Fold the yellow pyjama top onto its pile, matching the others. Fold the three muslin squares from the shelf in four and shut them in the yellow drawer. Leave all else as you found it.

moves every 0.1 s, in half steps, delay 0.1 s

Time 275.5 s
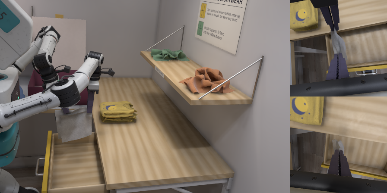C521 R446648559491599508526510404003e439595481 L421647553532593519526511404002e384572612

L498502499
hold
hold
hold
hold
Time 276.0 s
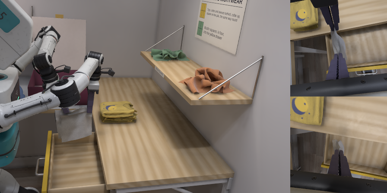C521 R446648559491599508526510404003e439595481 L421647553532593519526511404002e384572612

hold
hold
hold
R503518511504502499500 L498520508503500503500
R501534519508502500500 L495538517507500504500
R498540522510502501500 L496542522509500504500e509506496
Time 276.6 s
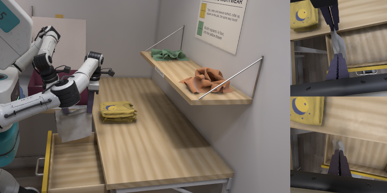C521 R445650561491599510526512404003e440597481 L420650554531593521526513404002e385573612

R498536522510502501500e506512493 L494538521507500504500
R498532524e501510504 L494532523505500503500
R497528526 L493528525
R497526528 L493526527
R497522526 L493526525
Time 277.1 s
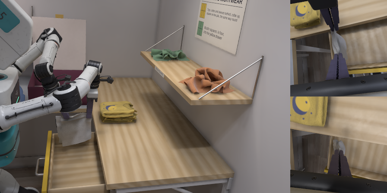C521 R444659566490598515525517405003e440600482 L419658560529592525525518405002e386574613

R499524520 L495526519
R501526513 L495526511
R504528501 L500530500
R507530489 L503532488
R509534480 L506534479
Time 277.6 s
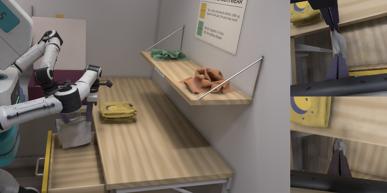C521 R443666570491598515525517405003e440604485 L418666563529592525525518405002e388579615

R511536474 L507538473
R510536470498500499500 L506540469498500501500
R511536466496500499500 L507538467494500500500
R513538466497500497500 L509538465494500498500
R514538462497500497500 L510540463494500498500e528516462
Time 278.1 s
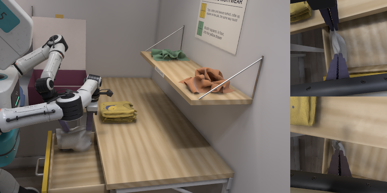C521 R445676562491599514525515404003e443608478 L420676556530593524526516405002e397583607

R515538458496500499500 L509540459
R513538458496500499500 L509538457494500500500
R512536460494500498500 L509538457494500500500
R514534460494500498500 L511538459494500500500
R515534458492500498500 L509536457492502500500
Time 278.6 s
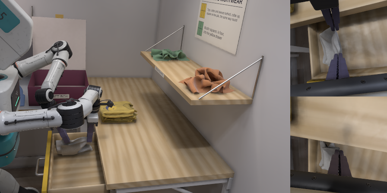C521 R448686552492599509525511404003e446612470 L423686545531593520526512404002e405589597

R515534458492500498500 L509536457490500497500
R513532458491500496500 L509534457490500497500
R513532458491500496500 L509534457490502499500
R514528462490500497500 L509530459490502499500
R513524464492500498500 L510526463490500499500
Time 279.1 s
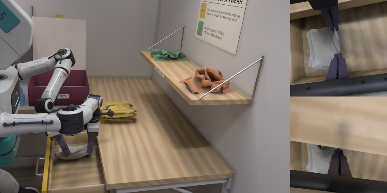C521 R451695541495600502526503403003e447615465 L426695534533594513526504404002e410596590

R510518470494500498500 L506520469
R508514475 L505518474
R509512480 L504514476
R509510482 L503512480
L501508488
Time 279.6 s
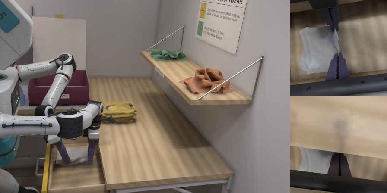C521 R453699534495600498526500403003e447616461 L428699527533594510526501404003e412599585

hold
hold
hold
R504502493501502498511 L500508492498502499511
R504504486501502498525 L504510485498502499526
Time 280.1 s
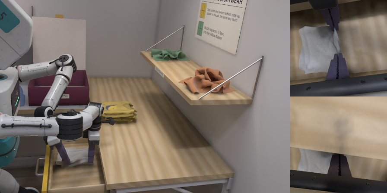C521 R453700532495600498525500403003e447616460 L428699526534594510526501403003e412600584

R506504485 L505510481
R506502485 L503506480
R503500488 L503502488
R501498496 L503498497
R500490500e499490502 L502488499
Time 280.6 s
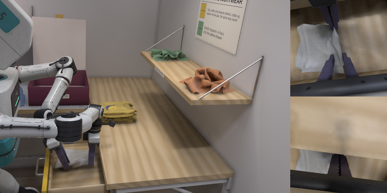C521 R454700529496600499525500403003e447616457 L429701522534594509526501403029e413601582

R501478498e499482498 L501478496
R499462496e498480491 L497466495
R499452496e498476493 L497454497
R502442494e496470491 L497446503
R502438494e495466488 L496442509
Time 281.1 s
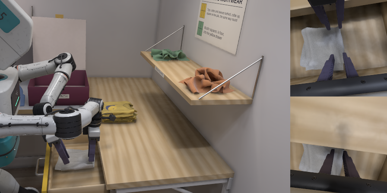C521 R454689528496600499525500403028e446610455 L428690522534594509525500403029e411595584

R502438492 L494438517
R503442490499498502500 L492438525
R502456486500492500500 L491446535
R503468482501486498500 L491456543
R501476480501482498500 L490460555
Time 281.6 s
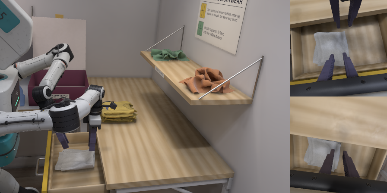C521 R455676525497600499530500405028e445604451 L426675530534594509525500403029e405587595

R500478475501482496500 L489462567500500500500e458478574
R496482474501484496500 L489466576e452484583
R496484476501484498500 L490470580499500502500e445492585
R495490480501482498500 L490472578
R490494481501482498500 L491474574
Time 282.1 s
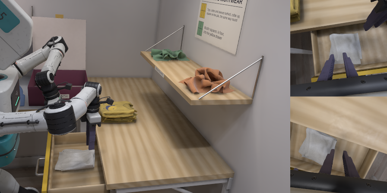C521 R454671519500600500546500411028e444602444 L423666550534594507525499403029e391584617

R486498484501474498500 L495476567
R481500487500466500500 L498478564
R475500485500464500500 L498480562
R467500483500464500500 L499482560
R461500484500462500500 L501482560
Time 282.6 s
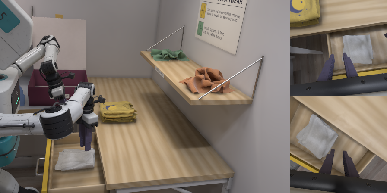C521 R449671515501600501568500426028e443602440 L422660566533594507525499403029e378587631

R456500485499462502500e496496484 L505484559e446516540
R455500484499462502500 L508486558e450516534
R455500484500466500500 L507488553e456516528
R471500491500478500500 L504494534
R490500497
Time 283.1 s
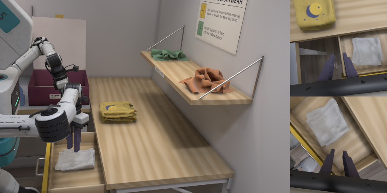C521 R437671510501600501589500454028e442602434 L423656581533594508525499403029e363593641

hold
hold
R465502499498486501500
R430504500498472501500
R421504500498466499500
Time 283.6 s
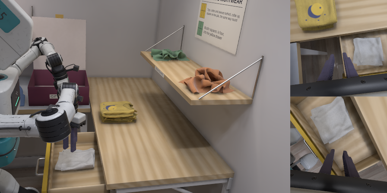C521 R430671510500600500593500464028e442602436 L423656581533594508525499403029e363592641

R425506501500466500500
R431510503499466502500e505492522
R437512502499466502500
R446512502500466500500 L500500500498500499500
R451514504499466502500
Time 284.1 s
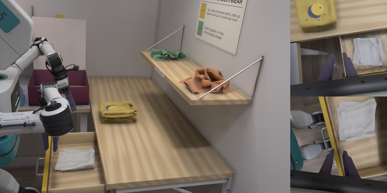C521 R412674510501600500600499496028e443601443 L423656581533594508525499403029e363593641

R455516505499472502500
R459520506500478500500
R464524505500482500500
R467530506499482502500
R474534506499482502500
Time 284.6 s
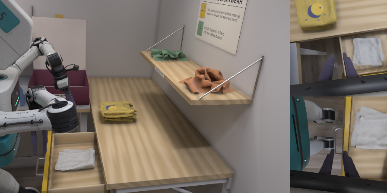C521 R401680512500600499598500518028e445604452 L423656581533594507525499403029e363593641

R483538504500484500500
R489544503500490500500
R495548503
R498550501e503524511
R498550501
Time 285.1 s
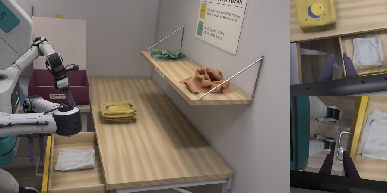C521 R398691513500600499597500525028e446610457 L423656581533594507525499403029e363593641

R499548502
R500546500500500500497
R501538498
R500528500
R500514500
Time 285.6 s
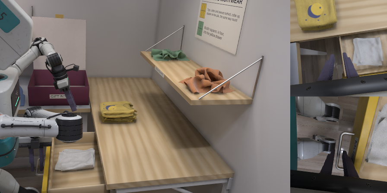C521 R398703513500600499597500525025e447618460 L423656581533594507525499403029e363593641

hold
hold
R502500501501500498495
hold
hold
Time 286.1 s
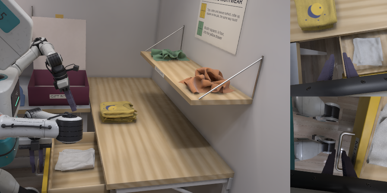C521 R398704513501600499597500525020e447618460 L423656581533594507525499403029e363593641

hold
R500498500500500500494
hold
R500500500
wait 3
L505482512501500498500
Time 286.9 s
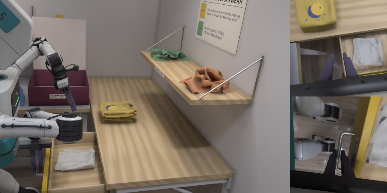C521 R398704513501600499597500525014e447618460 L423656581533594507525499403029e363593641

L510462523503500497500
L511454528503500497500
L512456526501500496500
L509458527502498494500
L511456528503498495500
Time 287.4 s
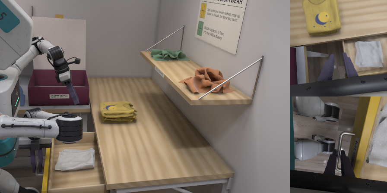C521 R398704513501600499597500525014e447618460 L425646587536593508525499403029e357592643

L512456526503500497500
L512460524503500497500
L506474516
hold
hold
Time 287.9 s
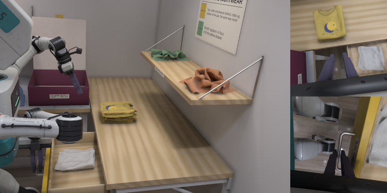C521 R398704513501600499597500525014e447618460 L428637593539591510526500403029e355592643

hold
hold
B502500500
B503500500
B505500500
R500500500 B506500500
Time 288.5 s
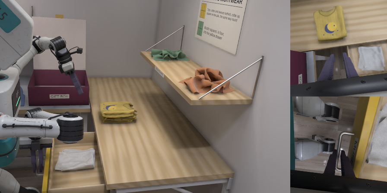C521 R399704513501600499597500525014e448618460 L429637593539591511526500403029e357592643

B508500500
B508500500
B509500500
B510500500
B510500500
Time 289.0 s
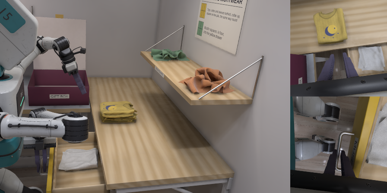C521 R404704514501600499597500525014e453618461 L433637595539591511526500403029e361592645

B510500500
B510500500
B509500500
B508500500
B507500500
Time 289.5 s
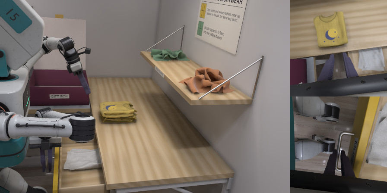C521 R408704515501600499597500525014e457618463 L438637596539591511526500403029e365592646

B506500500
B505500500
B504500500
hold
hold
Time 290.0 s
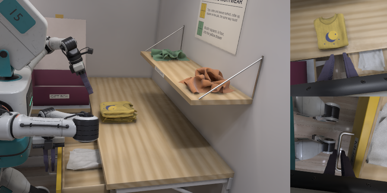C521 R411704516501600499597500525014e460618463 L441637597539591511526500403029e369592647

B501500500
B503500500
B505500500
B506500500
B507500500
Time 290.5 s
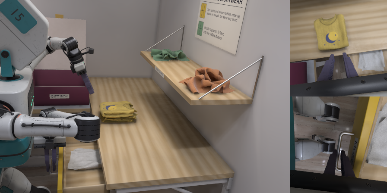C521 R413704517501600499597500525014e462618464 L442637597539591511526500403029e370592647

B508500500
B509500500
B509500500
B510500500
B510500500
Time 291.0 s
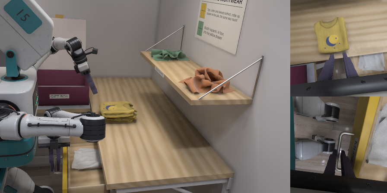C521 R417704518501600499597500525014e467618465 L447637598539591511526500403029e375592648

B510500500
B510500500
B510500500
B510500500
B509500500
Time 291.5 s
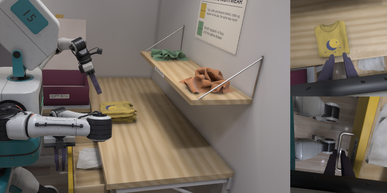C521 R423704519501600499597500525014e472618467 L453637600539591511526500403029e380592650

B507500500
B506500500
B505500500
B504500500
hold
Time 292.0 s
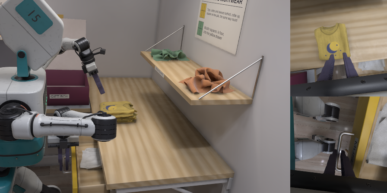C521 R426704520501600499597500525014e475618467 L456637601539591511526500403029e383592651

hold
B501500500
B503500500
B505500500
B507500500
B508500500
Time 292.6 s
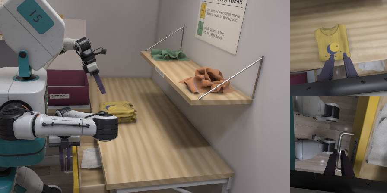C521 R427704521501600499597500525014e477618468 L457637601539591511526500403029e385592651

B509500500
B509500500
B510500500
B510500500
B509500500
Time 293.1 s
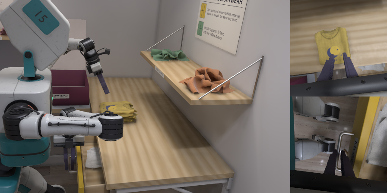C521 R432704522501600499597500525014e482618469 L462637602539591511526500403029e390592652

B508500500
B506500500
B505500500
hold
B501500500
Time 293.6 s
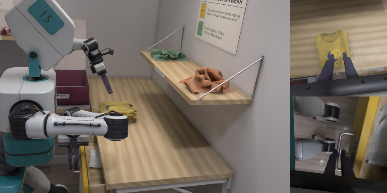C521 R436704523501600499597500525014e485618470 L466637603539591511526500403029e394592653

hold
hold
hold
R500500500500500500510
hold
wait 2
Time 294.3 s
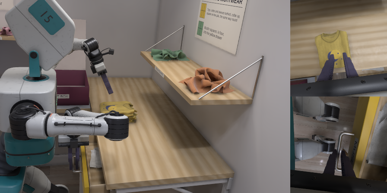C521 R436704523501600499597500525024e485618470 L466637603539591511526500403029e393592653

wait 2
R500496500
R500488500
R501474498500500500503
R499458496
R499448498
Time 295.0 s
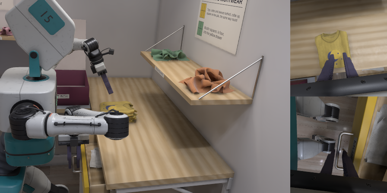C521 R436700523501600499597500525024e485614469 L466637603539591511526500403029e394592653

R501448498500504500500
R503450497500506500500
R503452497501510498500
R505454497501512498500
R509456498502512499500
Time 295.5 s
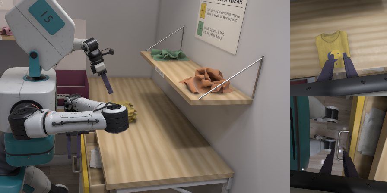C521 R436685522502600500598498520027e484606465 L466637603539591511526500403029e394592653

R511454497502512499503
R512452495501512498500
R515450498501516496500e489462480
R521448499506524491500
R530446497509530488500
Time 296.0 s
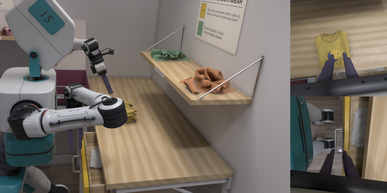C521 R440672521505600502600495506030e481597459 L466637603539591511526500403029e393592653

R540442498509532488500 L500498500501500498500
R551440501510532486500 L504498501501502496500
R561440503508532486500 L506496502502502494500
R567440505508532486500e478466472 L510496501502502494500
R569440505510532484500e479470476 L514494502502502494500
